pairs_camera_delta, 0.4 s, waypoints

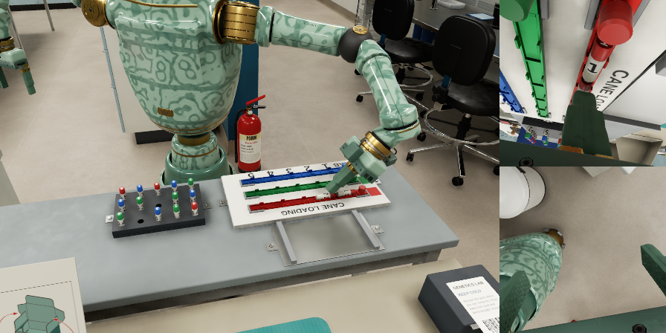R -734 -251 1214, 0 82 57, -92 -23 32, 110. L 195 49 908, -64 70 32, 21 56 -80, 0. Base. Camera 1457, 0 -82 -57

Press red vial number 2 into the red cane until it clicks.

R: position x=+0 y=+0 z=-1 | L: position x=-4 y=+10 z=+7 rotation rx=+0.5 ry=+0.3 rz=-0.4 grip=+1
